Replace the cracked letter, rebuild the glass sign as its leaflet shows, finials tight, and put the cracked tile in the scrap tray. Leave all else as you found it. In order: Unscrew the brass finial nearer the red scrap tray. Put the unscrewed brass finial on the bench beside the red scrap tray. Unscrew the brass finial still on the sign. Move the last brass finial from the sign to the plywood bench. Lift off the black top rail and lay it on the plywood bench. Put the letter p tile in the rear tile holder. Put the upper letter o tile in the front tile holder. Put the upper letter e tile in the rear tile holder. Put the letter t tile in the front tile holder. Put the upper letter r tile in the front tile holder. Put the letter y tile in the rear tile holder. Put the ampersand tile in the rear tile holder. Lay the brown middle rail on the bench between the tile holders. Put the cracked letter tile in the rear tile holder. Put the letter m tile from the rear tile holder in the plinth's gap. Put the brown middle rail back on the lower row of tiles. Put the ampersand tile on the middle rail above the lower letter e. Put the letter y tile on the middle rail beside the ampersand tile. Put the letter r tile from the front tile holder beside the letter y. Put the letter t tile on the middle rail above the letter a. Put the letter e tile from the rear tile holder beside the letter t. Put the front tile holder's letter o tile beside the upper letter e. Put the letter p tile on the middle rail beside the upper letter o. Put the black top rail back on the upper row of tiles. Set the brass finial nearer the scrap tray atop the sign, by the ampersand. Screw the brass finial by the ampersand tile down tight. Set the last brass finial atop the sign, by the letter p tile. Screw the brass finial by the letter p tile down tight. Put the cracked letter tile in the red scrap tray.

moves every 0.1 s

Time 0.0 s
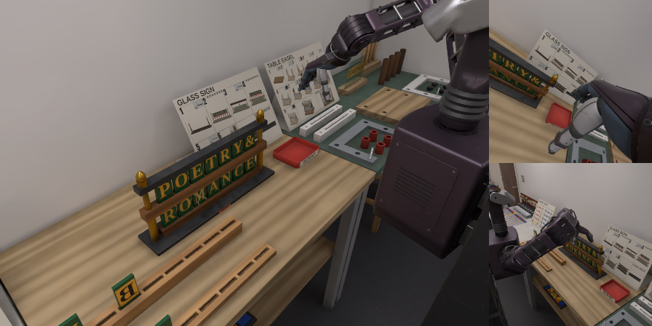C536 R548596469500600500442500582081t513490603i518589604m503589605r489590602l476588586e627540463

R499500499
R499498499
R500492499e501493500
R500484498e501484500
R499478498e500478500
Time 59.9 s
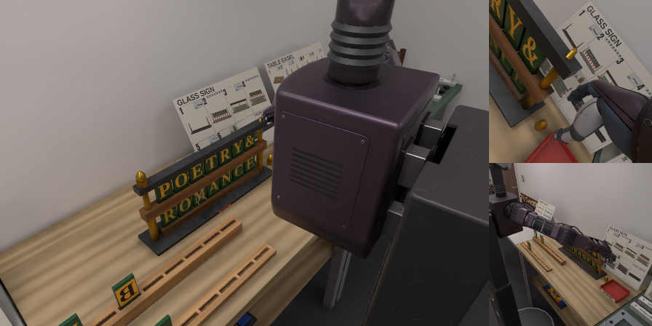C536 R522645507501600501409500542056t513505604i520574605m506574605r492534555l482533550e583568456

R495441494499504500500
R488447486500506500500
R479454477500508500500
R470466467499510500500
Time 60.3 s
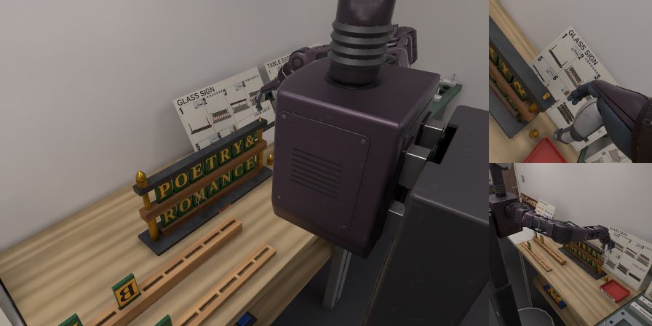C536 R518623502501600501413500550056t513505604i520574605m506574605r492534555l482533550e590561454

R464478461499513500500
R459488457499515500500
R457493456500516501500
R458496456500517501500
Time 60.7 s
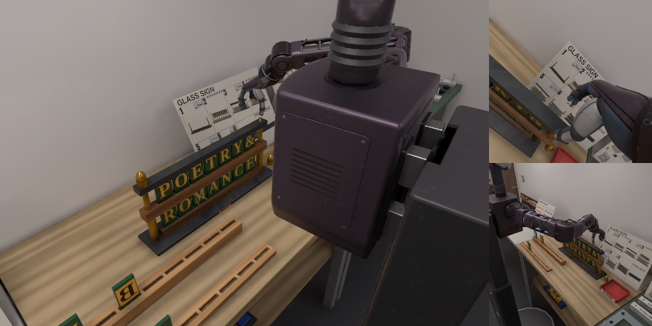C536 R503617486501600500424501565056t513505604i520574605m506574605r492534555l482533550e585562456

R459497455500518501500
R458497455500519500500
R459497455499518500500e444505513
R462498459499516500500e441484511
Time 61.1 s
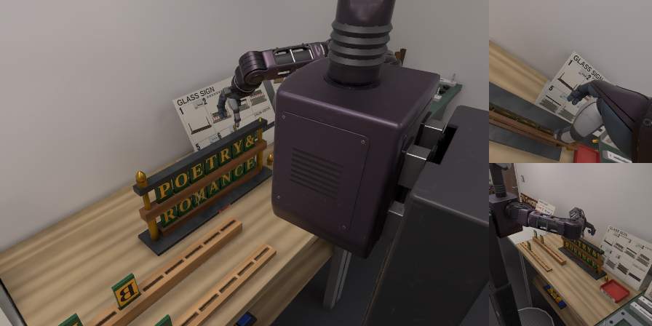C536 R487616468500600500443500582056t513505604i520574605m506574605r492534555l482533550e567566461

R467498464500514500500
R470497467500513500500
R468496463500515500500e427443489
R464496459500517499500e418442476
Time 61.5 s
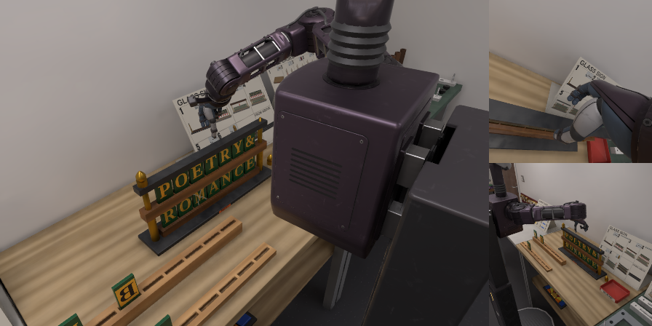C536 R473615453500600499460501592056t513505604i520574605m506574605r492534555l482533550e540550462

R461495456500518499500e418453464
R459495454500517500500e426467457
R459494454500516500500e433473450
R460494454500514500500e441478445
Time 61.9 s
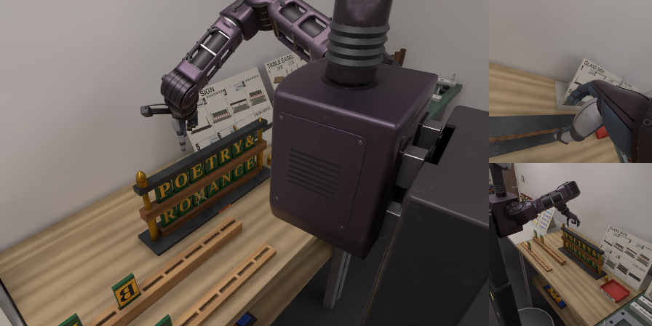C536 R457613436500600500484500599056t513505604i520574605m506574605r492534555l482533550e509534444

R461493454500513500500e449482441
R463494456500511500500e458490444
R467498461500509500500e468506459
R474503469500506500500e476514471
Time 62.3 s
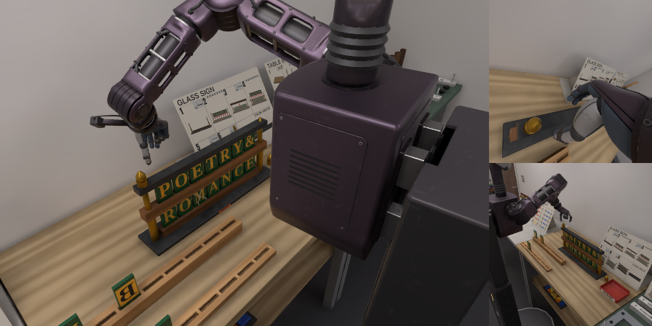C536 R442611418500600500500500600056t513505604i520574605m506574605r492534555l482533550e491531423

R483508479500504500500e483514479
R489509487500502501500e489511486
R495506493e495505493
Re499501498
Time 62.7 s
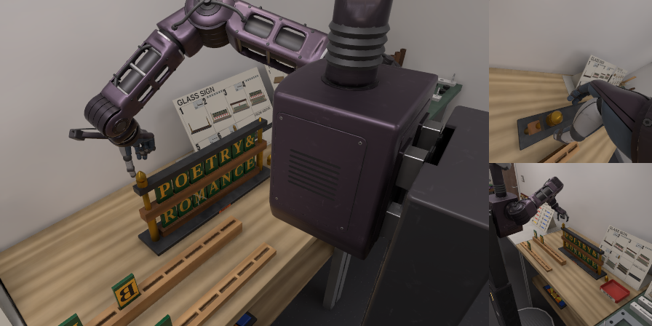C536 R436615412500600500504500600056t513505604i520574605m506574605r492534555l482533550e486535416

R501499499500500500500
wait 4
R501500499
hold
hold
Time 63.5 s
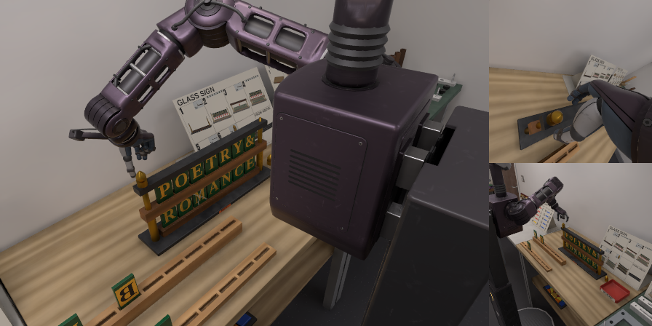C536 R436615412500600500504500600056t513505604i520574605m506574605r492534555l482533550e486535416

R501500500t500502500m499499500
R500502501t500505500i500496500m499495500
R500505502t500505500
R500510501t500505500i500496500m500495500
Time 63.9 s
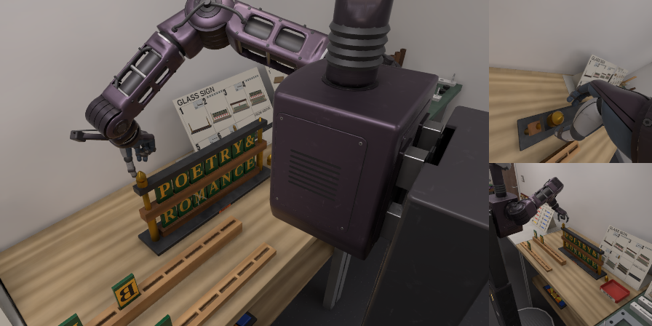C536 R436616413500600500505500600048t513509604i519570605m505570606r492534555l482533550e486536417

R500515500t500505500i500495500m500495500
R500518499m500495500e497516503
R501518499t500504500i500495500m500495500e497518504
R501518499t500504500i500495500m500494500e497518503
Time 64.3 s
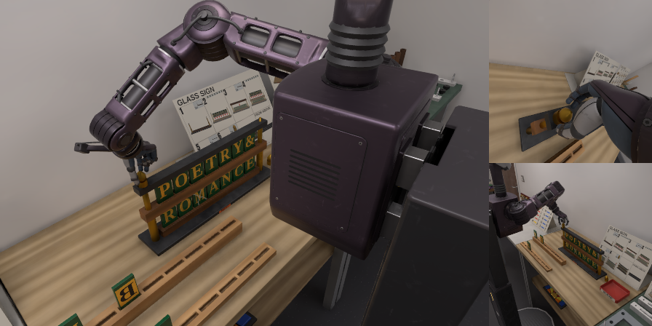C536 R436623413500600500505500600038t513514604i519565606m505564606r492534555l482533550e484542417

R501516499t500504500i500495500m500495500e497515501
R501511498t500504500i500495500m500494500
Rt500504500i500495500m500494500
Rt500504500i500494500m500494500
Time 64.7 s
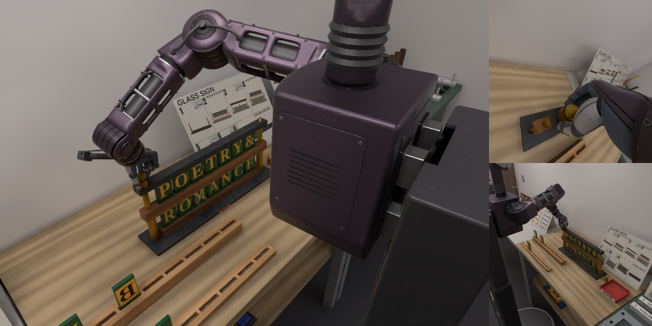C536 R436627413500600500504500600027t513519604i519559606m505557606r492534555l482533550e484546418

Rt500504500i500494500m500494500
Rt500504500i500494500m500499500
Rt500504500i500494500
Rt500507499i500496499m500495498
Rt501516495i499492497m500489496r500500498l501500498
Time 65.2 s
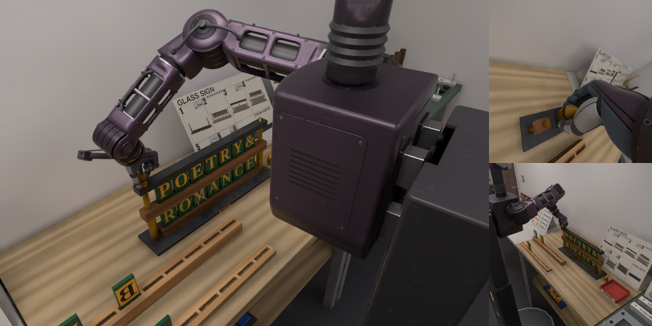C536 R436627413500600500505500600020t513521605i520554606m505555606r492534555l482533550e484546418

Rt502523492i498489495m500486494
Rr500500497
Rt501523492i498488496m499486494l501500498
Rr500500498
Rr500500498l500500498
R501500499500493500500e503500506
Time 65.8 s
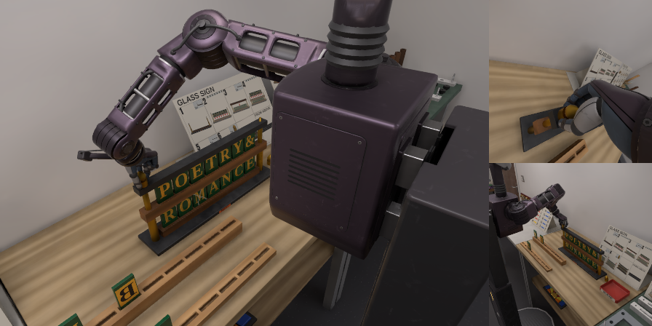C536 R436627413500600500504500600018t513523604i520553605m505554605r492533551l482533546e484546418

R501500499500480500500r500500498l500500498e509502518
R501499499500469500500e513502525
R501499499500466501500t501525490i498486495m500485494r500501498l500501498
R501499499500465501500t501528488i498485494m500484493
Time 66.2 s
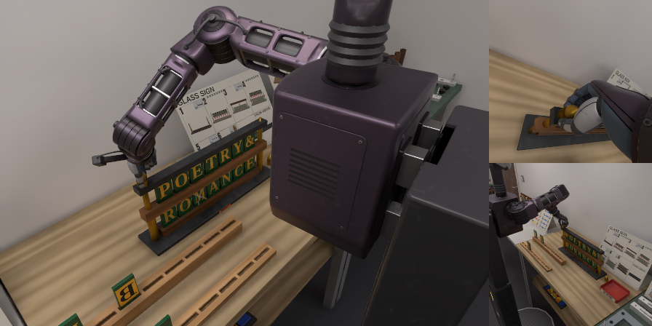C536 R436627413500600500463500593018t514523604i519553605m505553606r492534549l482534544e488546426

R501499498500465500500t502531486i498483494m500483492
R501499498500465500500r500501499l500501499e518503525
R501499498500466500500e523512531
R501499498500466500500t501528488i497486494m498483492e526520533
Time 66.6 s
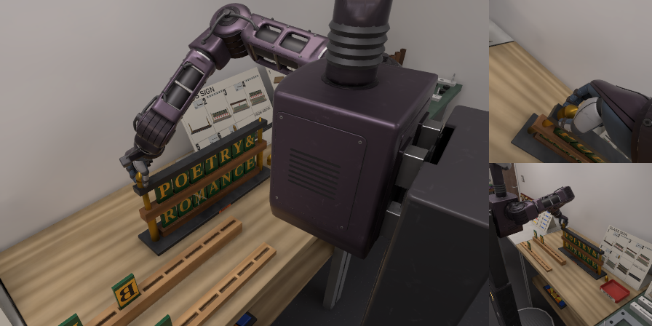C536 R436627413500600500424500565018t514523604i521553606m507554606r492535548l482535543e495546436

R500499499500466500500t502531486i497484493m497482491r499501499
R500499499500465500500i497484494
R501499499500465501500
R501499499499465500500e514490510
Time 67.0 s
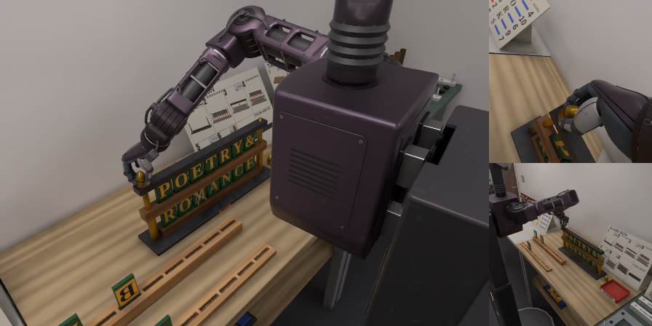C536 R436627413500600500402500521017t514524604i520553605m503553606r491536547l482535543e504549444

R501499500499465500500e511490507
R500499500500472500500e508494505
hold
R500499500500496500500t500530487
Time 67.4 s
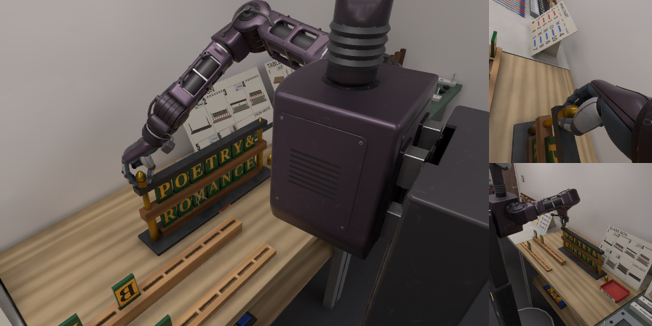C536 R436627413500600500400500491017t515524604i520553605m503553605r491536547l482535543e507547446

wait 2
Rt499524491i498487495m501487494
Rt499508498i499496499m501496499
Rt500499500i500501500m500501500
Rt500497500i500503500m500503500
Rt500496500i500505500m499505500
